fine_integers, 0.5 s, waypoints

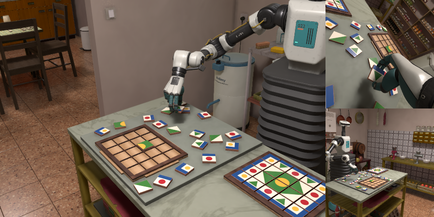R 438 -393 99, 0 0 -100, 95 31 0, 46, tips 15 15 124, 24 76 125, 6 76 125, -10 42 56, -22 42 51. Base. Camera 1457 443 751, -66 -60 -45, -66 75 -3
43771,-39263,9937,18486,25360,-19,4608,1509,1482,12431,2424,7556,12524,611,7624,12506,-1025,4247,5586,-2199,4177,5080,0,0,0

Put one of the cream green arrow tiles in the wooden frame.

43768,-39344,9920,18486,25361,-24,3162,1643,2764,12248,2325,6879,12421,648,7108,12400,-1063,4200,5572,-2157,4177,5066,-517,-2296,1914
